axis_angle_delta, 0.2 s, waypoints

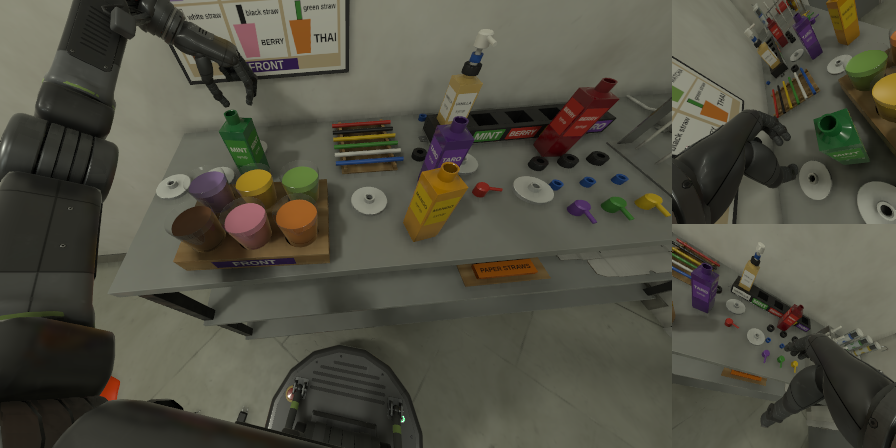R 383 -431 280, 0 0 -100, 100 0 0, 96, tips 15 -12 123, 21 106 124, 4 106 125, -13 107 122, -28 104 102. L 642 336 168, 5 -1 -100, -37 93 -3, 37, tips 15 -21 125, 24 -73 125, 6 -73 125, -10 -40 66, -21 -39 60. Base. Head 10 45. Camera 169 13 427, 54 12 -83, 17 -98 -4

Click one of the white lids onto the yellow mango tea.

right position: 0.0 0.0 0.0
left position: 1.7 1.7 -5.0; rotation: 0.03 0.18 0.98 9.1; gripper: 3.7; thumb: 0.0 0.0 0.0; index: 0.0 0.0 0.0; middle: 0.0 -0.1 0.0; ring: 0.0 0.0 0.0; little: 0.0 0.0 0.0
base: 0.0 0.0 0.0
head: -0.1 0.0
